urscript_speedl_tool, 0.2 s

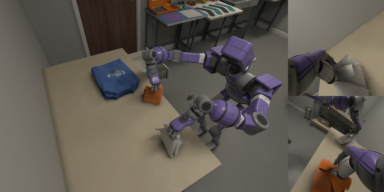R 85 764 789, -2 100 6, 32 6 -95, 7, tips 17 37 124, 21 61 126, 4 58 125, -13 53 122. L 163 752 446, -13 99 -7, 87 15 47, 8, tips 16 -38 123, 21 -62 124, 4 -61 125, -13 -58 122. Base. Camera 1697, 1 73 69, 100 -2 0

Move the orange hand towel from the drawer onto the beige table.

speedl(in_tool([0.013, 0.072, 0.065, 0.11, -0.01, 0.03]), a=5) # right
rq_move(255) # right
set_thumb([0.000, 0.000, 0.000]) # right
set_index([0.000, 0.000, 0.000]) # right
set_middle([0.000, 0.000, 0.000]) # right
set_ring([0.000, 0.000, 0.000]) # right
speedl(in_tool([-0.001, 0.037, 0.061, 0.06, 0.01, 0.02]), a=5) # left
rq_move(255) # left
set_thumb([0.000, 0.000, 0.000]) # left
set_index([0.000, 0.000, 0.000]) # left
set_middle([0.000, 0.000, 0.000]) # left
set_ring([0.000, 0.000, 0.000]) # left
set_base([0.000, 0.000, 0.00])
